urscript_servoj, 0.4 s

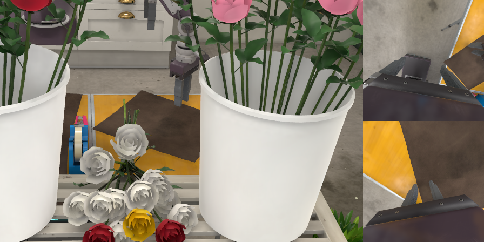R joints 14 62 81 0 38 24, 495 -298 728, 0 0 -100, -62 -78 0, 36. L joints -33 33 91 0 55 33, 405 -38 905, 0 0 -100, 0 -100 0, 110. Torso joints 597. Camera 171 -1939 1581, 17 86 -49, 99 -15 8
servoj([0.2470, 1.0800, 1.4053, -0.0022, 0.6588, 0.4246]) # right
rq_move(171) # right
servoj([-0.5795, 0.5840, 1.5948, -0.0008, 0.9625, 0.5798]) # left
rq_move(0) # left
set_torso([0.597])

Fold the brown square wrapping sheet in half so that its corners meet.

servoj([0.2468, 1.1086, 1.3930, -0.0014, 0.6410, 0.4244]) # right
